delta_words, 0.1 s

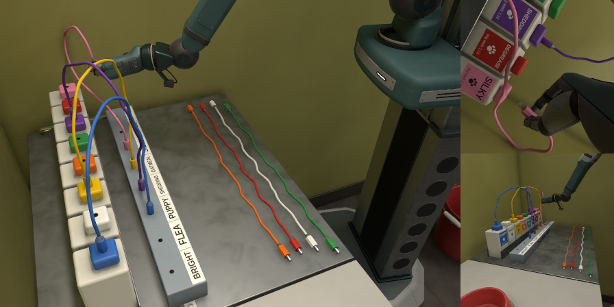R -340 488 945, -81 18 56, -58 -7 -81, 2, tips 16 34 125, 17 57 126, 7 45 63. Base. Camera 726, 1 64 77, 100 -1 0

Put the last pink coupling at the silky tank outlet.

R left 51 down 5 near 3 tipaway 3 tipleft 2 close 2t504527489i504473487m500500500 B500500500
